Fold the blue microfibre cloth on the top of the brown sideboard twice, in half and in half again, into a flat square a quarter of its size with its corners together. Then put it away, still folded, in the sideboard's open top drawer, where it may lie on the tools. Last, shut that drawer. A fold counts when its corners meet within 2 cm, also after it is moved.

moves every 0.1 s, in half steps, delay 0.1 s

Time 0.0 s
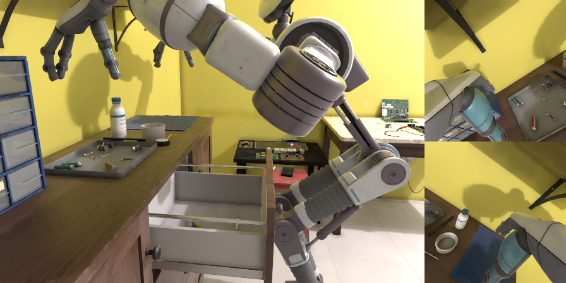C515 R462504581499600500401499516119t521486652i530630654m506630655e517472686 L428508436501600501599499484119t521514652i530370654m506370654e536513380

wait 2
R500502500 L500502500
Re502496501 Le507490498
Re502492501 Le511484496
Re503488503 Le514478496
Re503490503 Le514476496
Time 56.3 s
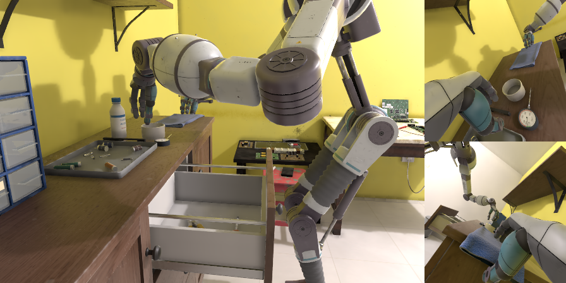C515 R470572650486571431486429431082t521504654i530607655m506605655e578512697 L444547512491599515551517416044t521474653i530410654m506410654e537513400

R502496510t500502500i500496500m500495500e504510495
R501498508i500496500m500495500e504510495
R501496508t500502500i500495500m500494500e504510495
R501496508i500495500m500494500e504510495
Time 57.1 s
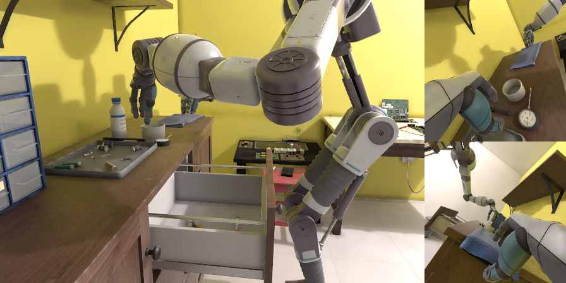C515 R470570654486571431486429431063t521509654i529595655m506590655e580516694 L444547512491599515551517416044t521474653i530410654m506410654e537513400

R502498504t500504500i500494500m500494500e503506497
R502498504t500504500i500494500m500494500
R499494504t500504500i500494500m500494500
R502498504t500506500i500494500m500494500
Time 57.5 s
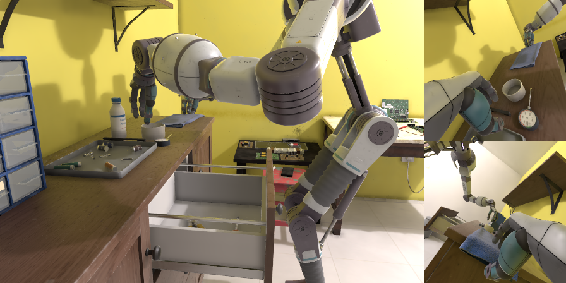C515 R471570655486571431486429431051t521513654i529587655m506582655e581517694 L444547512491599515551517416044t521474653i530410654m506410654e537513400

R501496506t500506500i500494500m500494500
R501496506t500507500i500494500m500494500
R499498504t500508500i500494500m500494500
R499498504t500508499i500494499m500494499
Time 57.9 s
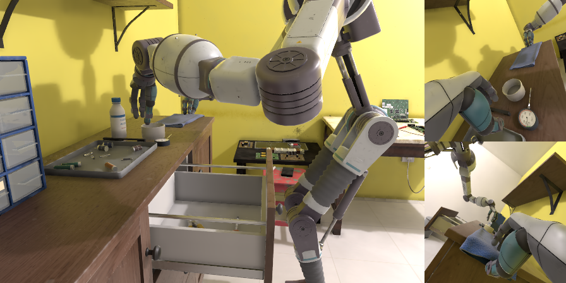C515 R471569656486571430486429431036t522521654i529580655m506575655e581517694 L444547512491599515551517416044t521474653i530410654m506410654e537513400

R502496504t500508499i500494499m500493499
R502496504t500507500i500495500m500494500
R502498504t500506500m500494499
R501498506t500506500i500496500m500494499
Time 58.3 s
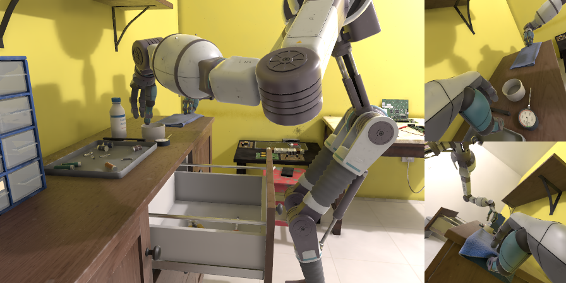C515 R471568657486571430486429431019t522531653i529573655m506568655e581516694 L444547512491599515551517416044t521474653i530410654m506410654e537513400

R501498506t500507500i501495500m500494499
R501498506t500506500i501495500m500494500
R500498503t500506500i500495500
R500498503t499506500i500495500
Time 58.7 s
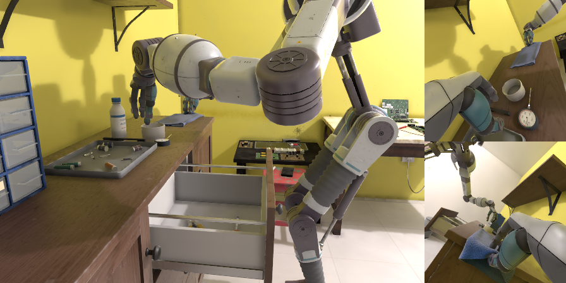C515 R471568658486571430486429431006t522538653i530567655m506562655e581516694 L444547512491599515551517416044t521474653i530410654m506410654e537513400

Rt499506500i500494500
Rt500506500i500495499
R500500500t500507500
Rt500504499m500499499
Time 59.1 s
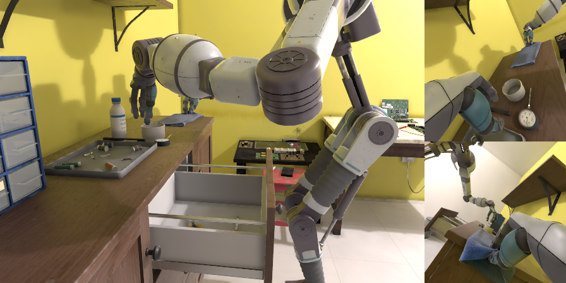C515 R471568658486571430486429431000t521542654i530562655m506561655e581516695 L444547512491599515551517416044t521474653i530410654m506410654e537513400

Rt501510497i499495498m500497498
Rt502515495i499491497m501495497
Rt502519494i499489496m501495497
hold
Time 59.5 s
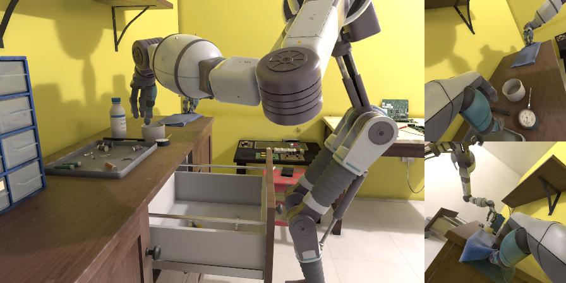C515 R471568658486571430486429431000t521542654i530561654m506560654e581516695 L444547512491599515551517416044t521474653i530410654m506410654e537513400

hold
hold
hold
hold
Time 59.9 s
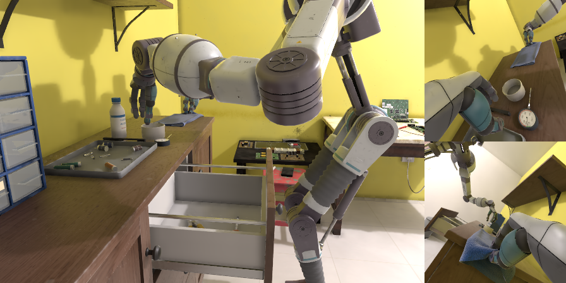C515 R471568658486571430486429431000t521543654i530561654m506560654e581516695 L444547512491599515551517416044t521474653i530410654m506410654e537513400

Rt502517495i500491496m500497498 L502500522500502500500
Rt501504498i500505501m499510501 L507498549498502499500
Rt500483500i500530504m499525502 L510498580497504497500
Rt501470499i500541501m500537501 L512494597497504497500
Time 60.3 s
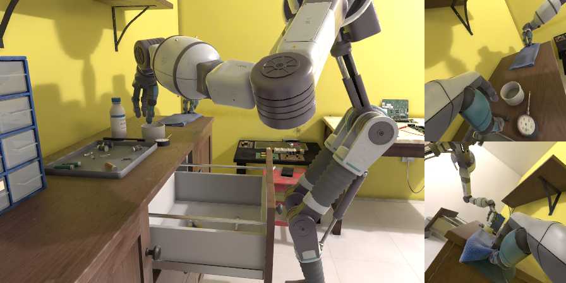C515 R471568658486571431486429431001t521542654i530562655m506566654e581516695 L445547519492599514550516415044t521474653i530410654m506410654e535515403

Rt500470500i500538499 L515496607497504497500
R500500503t500483499m501516499 L515494609496504499500
R500502503i500508498m500510499 L516494611496506499500
R500504503 L515494612497506497500
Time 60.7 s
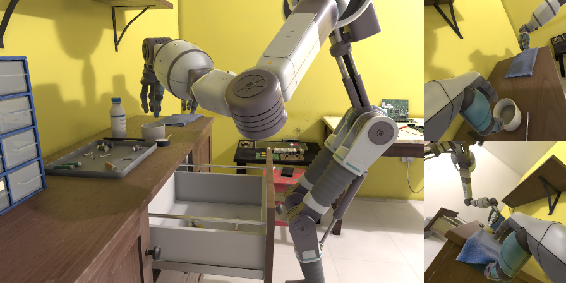C515 R471568658486571431486429431068t521512653i530603656m506599655e581516695 L447546537494599512548513413044t521474653i530410654m506410654e524524417

R500504503 L515496609497504497500
R500502503 L515496609498504499500
R500502503 L515500609498506499500
R502502501 L515506609497506497500
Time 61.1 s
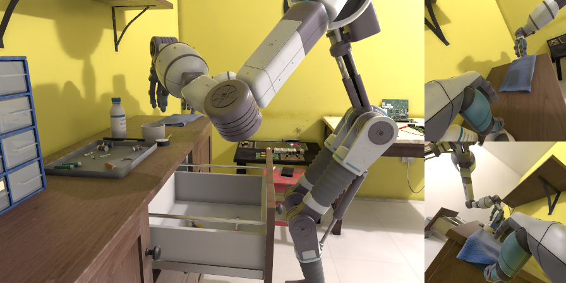C515 R471568659486571430486429431074t521511653i530605655m506605654e581516694 L451545563496599509544510411044t521474653i530410654m506410654e513531436

R500504503 L512512610496506499500
L510518608496508499500
R500504503 L510522608496508499500
L510526606496508499500
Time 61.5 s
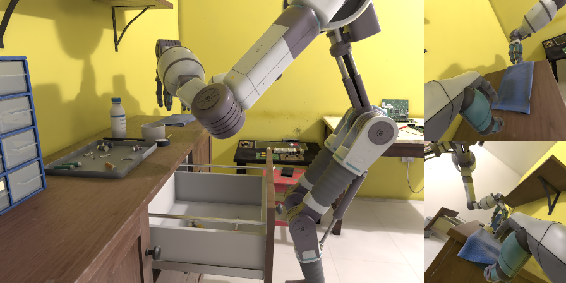C515 R471569659486571430486429431074t521511653i530605655m506605654e581517694 L454548586498600506540506408044t521474653i530410654m506410654e505534457

R500502503 L511534598497506497500
R500502503 L509540584498506499500
R500504503 L506544559
L504542534
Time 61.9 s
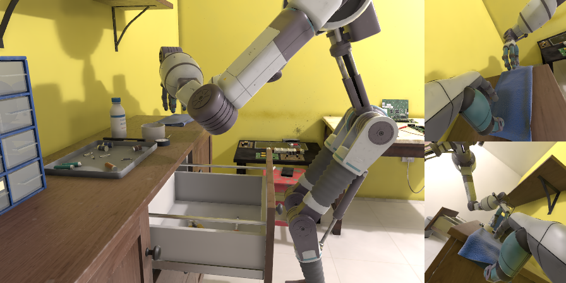C515 R471570660486571430486429431074t521511653i530605655m506605654e580517694 L456555605500600503535503406044t521474653i530410654m506410654e501536475

R502502501 L501526511500500500500
R500502503
L498500499
R500504503
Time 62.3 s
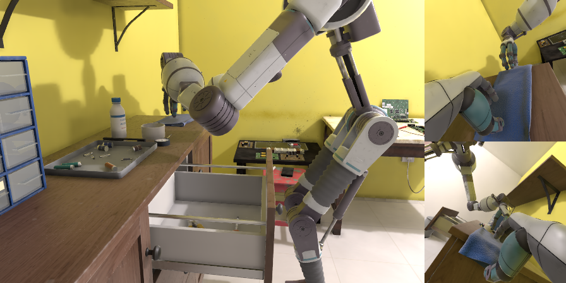C515 R471570660486571430486429431074t521511653i530605655m506605654e580517694 L456560608500600503535503406044t521474653i530410654m506410654e502538479

hold
R500502503
hold
hold
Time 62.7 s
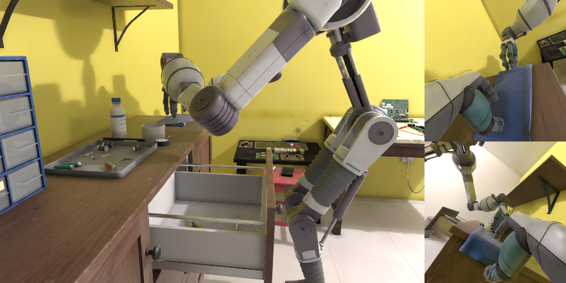C515 R471571661486571430486429431074t521511653i530605655m506605654e580517694 L456560608499600503535503406044t521474653i530410654m506410654e503538479

R500502500502500501500
hold
R500500500
hold
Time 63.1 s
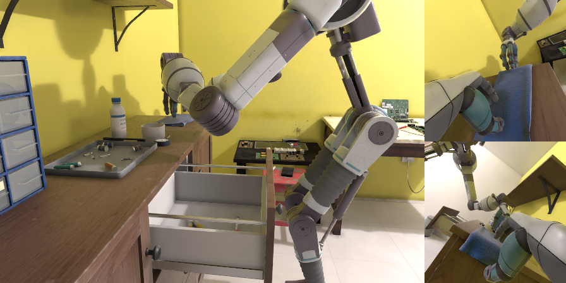C515 R471571661486571431486429430074t521511653i530605655m506605654e580517694 L456560608499600503535503406044t521474653i530410654m506410654e503538479

hold
hold
hold
hold
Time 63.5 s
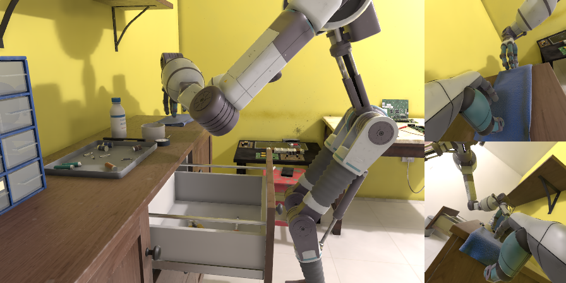C515 R471571661486571431486430430074t521511653i530605655m506605654e580517694 L456560608499600503535503406044t521474653i530410654m506410654e503538479

hold
hold
hold
hold
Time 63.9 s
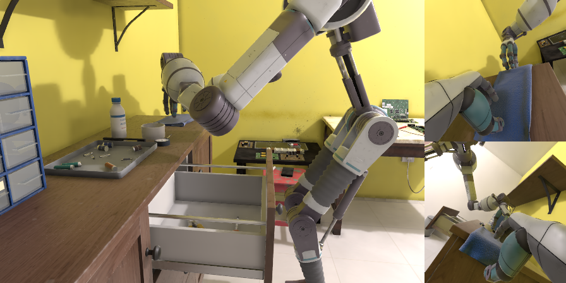C515 R471571661486571431486430430074t521511653i530605655m506605654e580517694 L456560608499600503535503406044t521474653i530410654m506410654e503538479

hold
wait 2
L500504500
L500516500
L500528500499500502500
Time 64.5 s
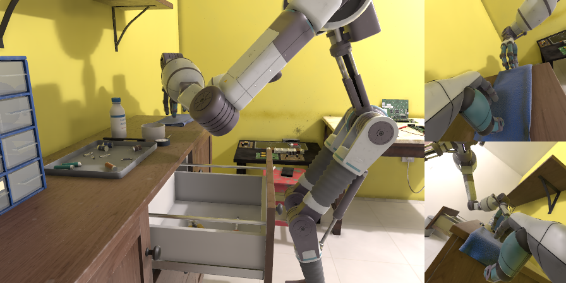C515 R471571661486571431486429430074t521511653i530605655m506605654e580517694 L456560608499600503535503406044t521474653i530410654m506410654e503538479

L500532500
L500528500
L500520500
L500510500
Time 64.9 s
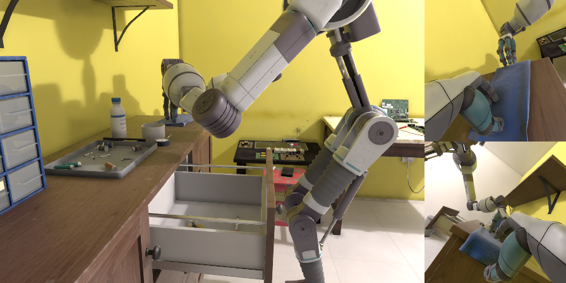C515 R471571661486571431486430430074t521511653i530605655m506605654e580517694 L456566608499600502535502406044t521474653i530410654m506410654e504539479

L500506500
hold
hold
hold
L498504493
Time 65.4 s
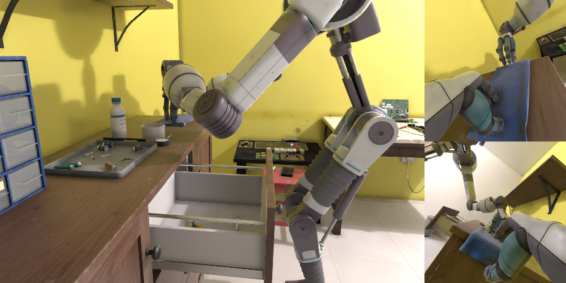C515 R471571661486571431486430430074t521511653i530605655m506605654e580517694 L456567608499600502535503406044t521474653i530410654m506410654e505540479

L494504482
L493504474
L493504471t500502500
L494504472
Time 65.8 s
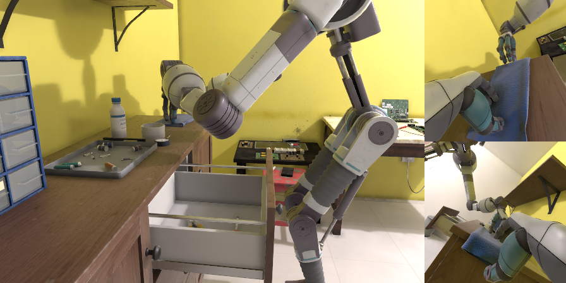C515 R471571661486571431486429430074t521511653i530605655m506605654e580517694 L455567606499600502535503406043t522473653i530410654m506410654e505540476

L493504474
L497504482t499503500
L498504490t499503501m500500501
hold
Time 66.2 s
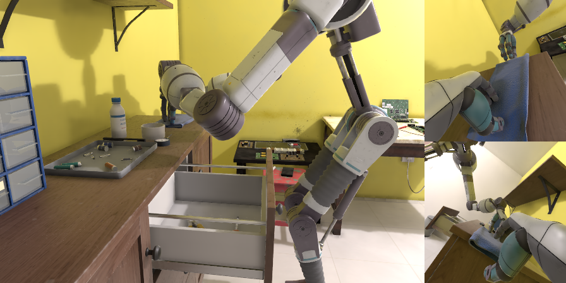C515 R471571661486571431486429430074t521511653i530605655m506605654e580517694 L454567600499600502535503406043t522473653i530410654m506410654e506539472

hold
hold
Lt499503500
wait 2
Rt500502500 L500502497m500500499
R498504493494500501500t500506500i500497500m500496500 L500484497
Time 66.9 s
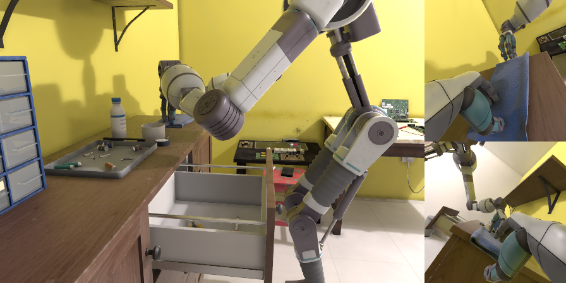C515 R471571661486571431486429430074t521511653i530605655m506605654e580517694 L454567600499600502535503406044t521474653i530410654m506410655e506539472

R498508486489500501500t500507500i500496500m500495500 L500466497
R498510480486500502500i500496500m500495500 L498454493502498501500
R499506482489500501500t500500501i500500499m500499500 L497454485504496501500t500499500
R499504482492500501500t500504500i500497500m500499500e499526482 L498460478
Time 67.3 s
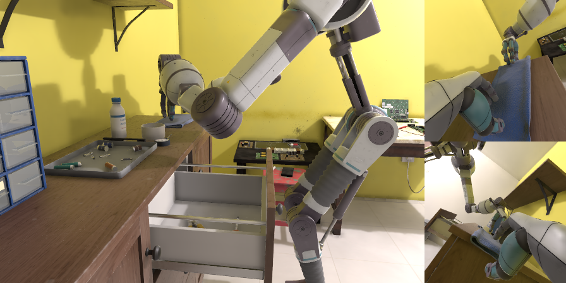C515 R471572658485566427487425435063t521517653i530601655m506600654e579520691 L454561599498600503536503407046t521476653i530410654m506410654e504538471

R498502483493500502500t500501500i500499500m500499500e501526483 L498466473504496501500t500498500
R498504483t500502500i500498500e500520484 L496468473
R498502486496500502500t500499500i500499500m500499500e499510492 L496472473504496501500
Rm500499500e498504496 L497480485
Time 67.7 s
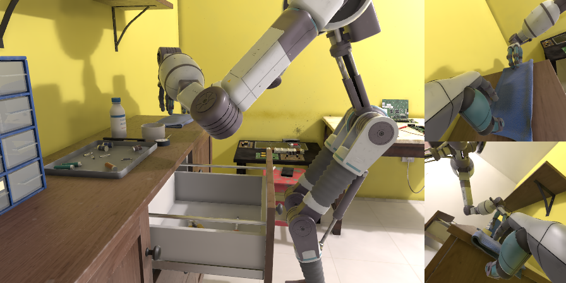C515 R471572654485562423488422439060t521519653i530599655m506599654e579525688 L453553594497600506538506408045t521475653i530410654m506410654e504537467

R501502496
hold
hold
R499500502t500501500i500498500m500498500
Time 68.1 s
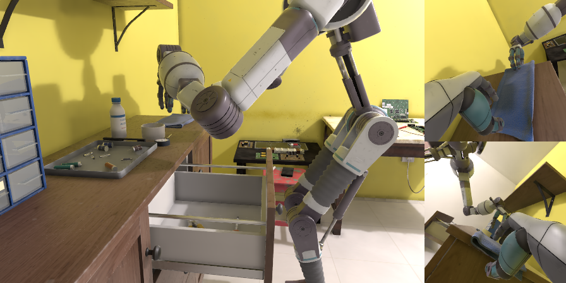C515 R471572653485561423488421440060t521518653i530599655m506599654e579525688 L453551592497600507539508408044t521474653i530410654m506410654e504536465

R500498503t500505500i500495500m500495500
R502496504i500495500m500495500
R502496504t500504500i500495500m500495500
R500496503t500504500i500495500m500495500
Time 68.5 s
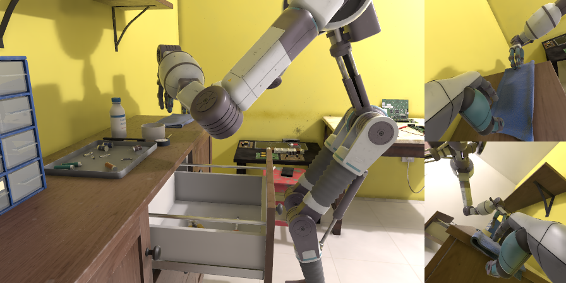C515 R471572654485561423488421440051t521522653i530594655m506594654e579525688 L453551592497600507539507408044t521474653i530410654m506410654e504536465

R500496503i500495500m500495500
R501496506t500504500i500495500m500495500
R501496506t500504500i500495500m500495500
R502496504t500504500i500495500m500495500
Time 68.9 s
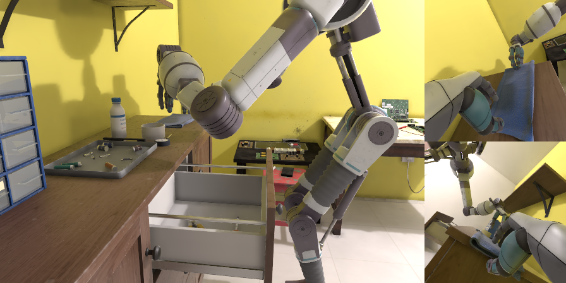C515 R471571655485561423488421440042t522526653i530588655m506588654e579525688 L453551592497600507539507408044t521474653i530410654m506410654e504536465

R502494504t500504500i500495500m500495500
Rt500504500i500495500m500495500
R499496504t500505500i500495500m500495500
R501496506t500505500i500495500m500495500
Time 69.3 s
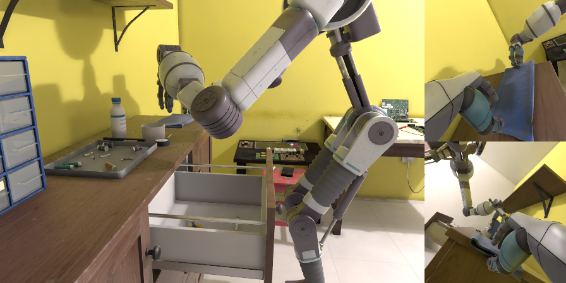C515 R471570655485561423488421440029t522531653i530581655m506581655e580524689 L453551592497600507539507408044t521474653i530410654m506410654e504536465

R501494506t500505500i500495500m500495500
R501496506t500505500i500494500m500495500
R501496506t500505500i500494500m500495500
R501496506t499505500i500494500m500495500
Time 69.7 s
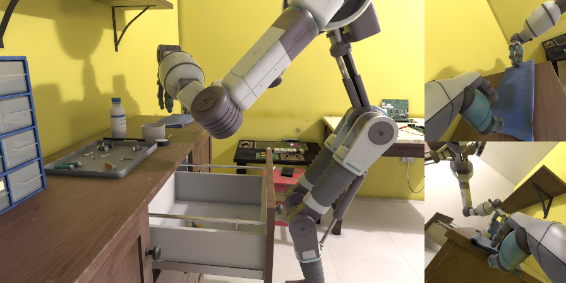C515 R471569657485561423488421440016t522537653i530574655m506574655e580524689 L453551592497600507539507408044t521474653i530410654m506410654e504536465

R501496506t499505500i500494500m500495500
R502496504t500505500i500494500m500495500
R502496504t500505500i500493500m500494500
Rt500506500i500493499m500494500
